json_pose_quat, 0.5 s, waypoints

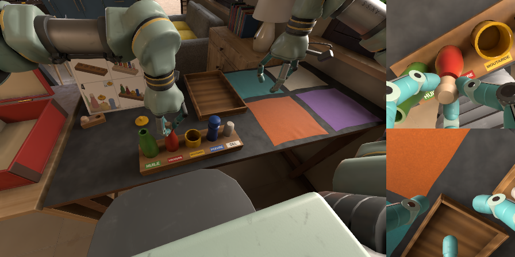R 438 -406 200, 0 0 -100, 0 100 0, 54, tips 0 -35 147, 30 18 147, -31 17 147. L 383 -31 153, 4 1 -100, 0 -100 -1, 18, tips 0 14 145, 18 -11 145, -14 -7 145. Base. Head -16 50. Camera 99 -24 474, 61 -18 -77, -28 -96 0
{"right": {"position": [0.438, -0.406, 0.200], "rotation": [0.002, 0.000, -1.000, 0.000], "gripper": 0.054, "thumb": [0.000, -0.035, 0.147], "index": [0.030, 0.018, 0.147], "middle": [-0.031, 0.017, 0.147]}, "left": {"position": [0.383, -0.031, 0.153], "rotation": [0.003, -1.000, -0.001, -0.019], "gripper": 0.018, "thumb": [0.000, 0.014, 0.145], "index": [0.018, -0.011, 0.145], "middle": [-0.014, -0.007, 0.145]}, "base": [0.000, 0.000, 0.000], "head": [-0.282, 0.876]}

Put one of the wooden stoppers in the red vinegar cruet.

{"right": {"thumb": [0.000, -0.034, 0.147], "index": [0.031, 0.018, 0.147]}, "left": {"position": [0.383, -0.031, 0.140], "gripper": 0.021, "thumb": [0.000, -0.013, 0.127], "index": [-0.016, 0.010, 0.118], "middle": [0.021, 0.011, 0.116]}}
